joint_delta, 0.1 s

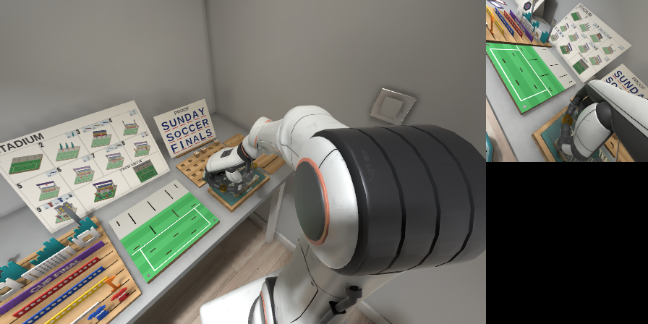R joints 17 -5 131 33 56 -111, 476 9 39, -1 0 -100, 67 74 -1, 8, tips 24 44 154, 26 85 155, 9 62 100, -14 57 90, -30 56 81. Torso joints 370. Camera 16 125 637, 66 -27 -70, -38 -92 0

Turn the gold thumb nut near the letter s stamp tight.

R480448550536388653492t503517493i503483492m500500496r500500496l501501497
